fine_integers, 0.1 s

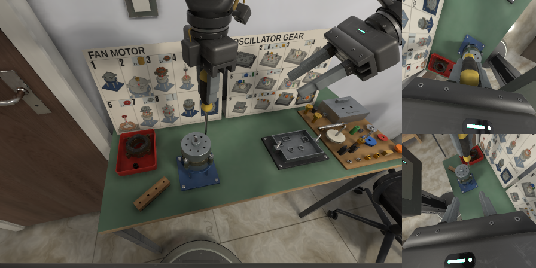R 427 -200 316, 0 71 -71, 100 0 0, 46. L 437 -14 282, 0 -1 -100, -88 -47 0, 29. Base. Head 0 50. Camera 127 -1 510, 64 0 -77, 0 -100 0
42680,-20005,31592,-17624,-17628,-7299,4578,43736,-1431,28212,26938,-16098,79,2895,0,0,0,-10,8731

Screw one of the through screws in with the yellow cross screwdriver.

42681,-19963,31586,-17627,-17636,-7296,4578,43732,-1437,28246,30527,-7380,90,0,-3,0,-2,-9,8727
